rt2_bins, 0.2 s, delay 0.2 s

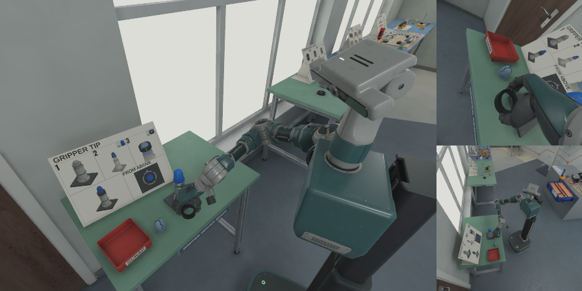R 481 24 65, 0 0 -100, 87 50 0, 50, tips 15 14 124, 24 80 125, 6 79 125, -10 40 60, -21 39 55. Base. Camera 148 474 844, 33 -71 -63, -90 -43 1

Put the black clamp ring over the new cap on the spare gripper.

0 136 120 169 128 128 167 161 127 127 129 128 129 128 128 129 128 128 128 128 128 128 127 128 128 128
